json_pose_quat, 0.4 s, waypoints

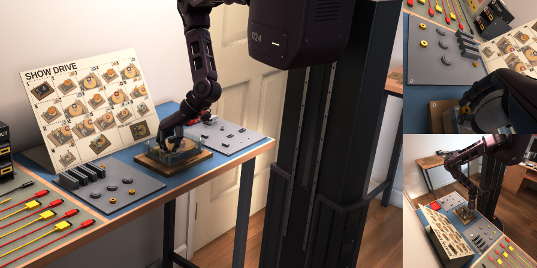R 138 -344 75, 0 -1 -100, 87 -49 0, 8, tips 12 28 104, 21 48 106, 4 50 106, -9 36 47, -18 35 43. Base. Camera 859 833 754, -52 -74 -41, -83 55 6
{"arm": {"position": [0.138, -0.344, 0.075], "rotation": [0.003, 0.862, 0.507, -0.004], "gripper": 0.008, "thumb": [0.012, 0.028, 0.104], "index": [0.021, 0.048, 0.106], "middle": [0.004, 0.050, 0.106], "ring": [-0.009, 0.036, 0.047], "little": [-0.018, 0.035, 0.043]}, "base": [0.000, 0.000, 0.000]}

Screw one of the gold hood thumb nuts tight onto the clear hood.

{"arm": {"position": [0.138, -0.345, 0.075], "rotation": [0.003, 0.815, 0.580, -0.002], "gripper": 0.012, "thumb": [0.012, 0.026, 0.104], "index": [0.021, 0.051, 0.106], "middle": [0.004, 0.053, 0.106]}}
